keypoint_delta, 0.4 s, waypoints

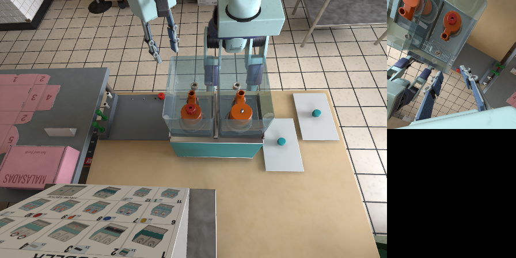R -114 399 444, 0 100 -1, -75 -1 -66, 52. Base. Camera 780, -7 91 41, 100 7 0

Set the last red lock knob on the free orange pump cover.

R458556535474500521526500483 B500500500
